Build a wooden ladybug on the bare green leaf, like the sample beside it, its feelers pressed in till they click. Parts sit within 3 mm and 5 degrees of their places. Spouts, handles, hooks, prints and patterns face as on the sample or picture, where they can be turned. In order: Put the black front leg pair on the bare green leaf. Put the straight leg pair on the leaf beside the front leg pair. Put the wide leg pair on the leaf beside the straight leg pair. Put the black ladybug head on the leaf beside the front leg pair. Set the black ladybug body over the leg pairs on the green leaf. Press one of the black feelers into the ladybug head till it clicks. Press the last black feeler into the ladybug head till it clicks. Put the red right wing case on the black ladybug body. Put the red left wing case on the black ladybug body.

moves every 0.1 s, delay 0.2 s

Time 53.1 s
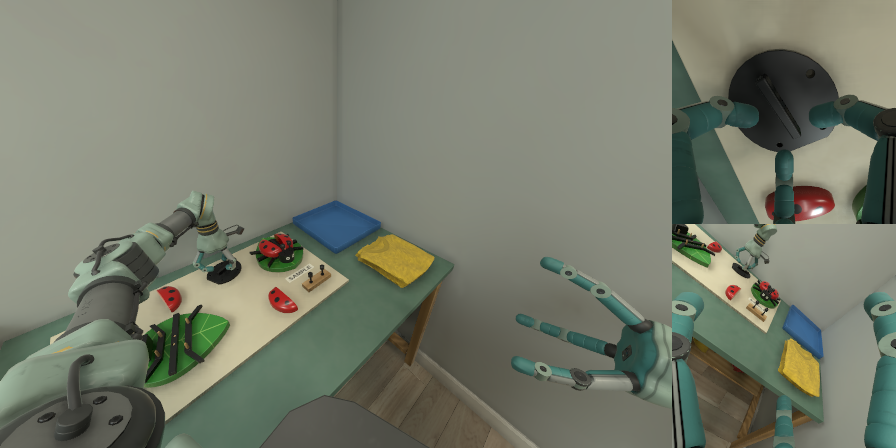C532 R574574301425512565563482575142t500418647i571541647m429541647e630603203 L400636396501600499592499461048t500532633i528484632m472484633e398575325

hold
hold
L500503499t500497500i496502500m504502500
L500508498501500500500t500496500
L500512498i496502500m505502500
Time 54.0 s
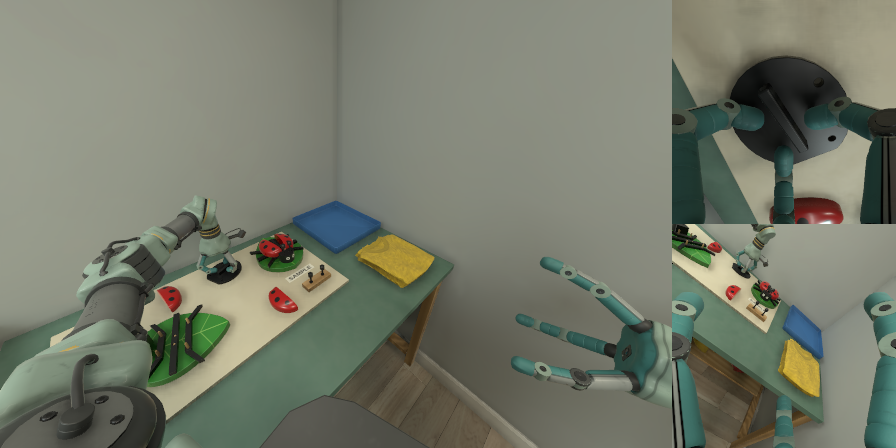C532 R574574301425512565563482575142t500418647i571541647m429541647e630603204 L400641397500600500591500460037t500527633i523487632m478487633e400577327

Lt500497500i496503500m504503500
Lt500497500i496503500m505503500
Lt500497500i496503500m505503500
Lt500496500i496502500m505503500
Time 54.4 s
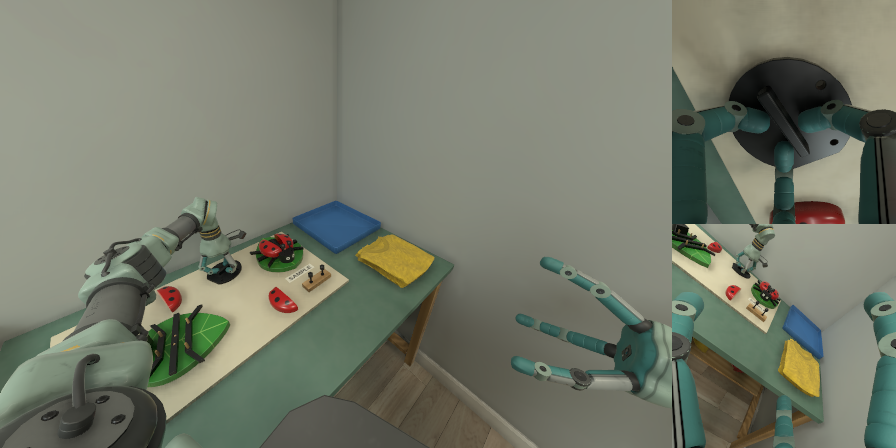C532 R574574301425512565563482575142t500418647i571541647m429541647e630603204 L400642397500600500591500460026t500521633i518489633m483490633e401578327

Lt500496500i496502500m505503500
Lt500496500i496502500m505503500
Lt500500499i496502500m505503500
Li496502500m505503499
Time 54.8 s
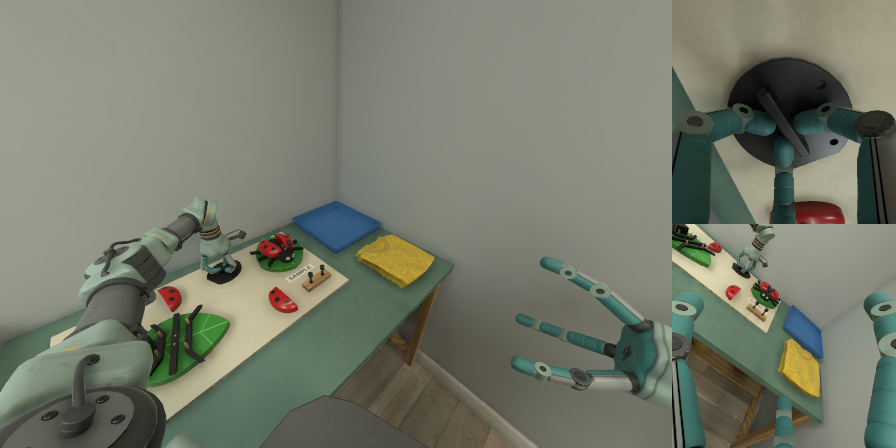C532 R574574301425512565563482576142t500418647i571541647m429541647e630603204 L400642397500600500591500460016t500517633i514492633m488493633e401578327

Lt500501499i496503500m505504499
Li496503500m500501499
Li495503500
Li495503500
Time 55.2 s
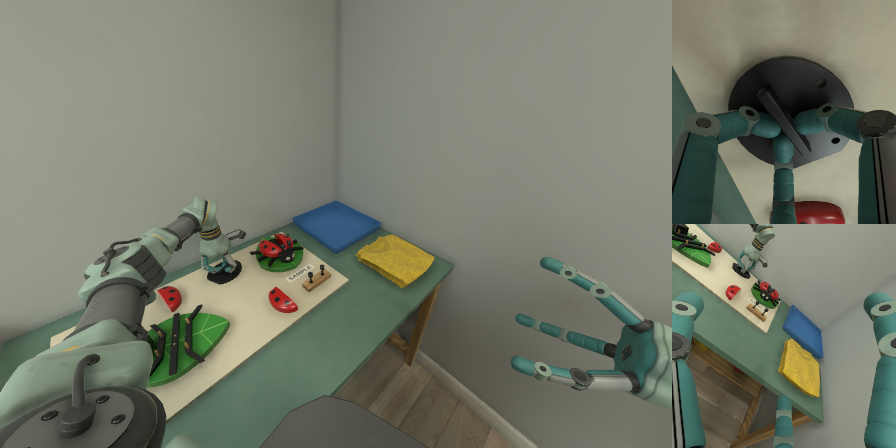C532 R574574301425512565563482576142t500418647i571541647m429541647e630603203 L400642397500600500591500460010t500519633i510494633m493495633e401577327

L501498498i499501499m501501499
L501496498t500496499i497502497m504503498
L500493495500501500500t500494498i496503495m507504496
L500483487500504500500t500495497
L500474474500507500500t500494497i495504496
